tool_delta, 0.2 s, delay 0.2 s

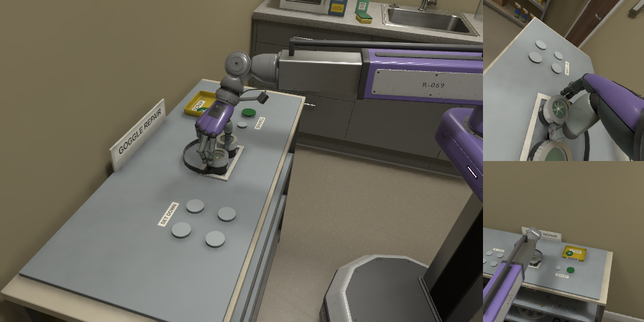R -36 561 776, 1 100 0, -58 1 -81, 64, tips 15 8 122, 24 87 123, 6 88 123, -8 31 74, -18 32 67. Base. Camera 1467, 3 60 80, 100 -5 0

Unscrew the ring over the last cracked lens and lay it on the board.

R501500500499500602501t500499500i500500500m500500500r499501503l500501502 B500500500
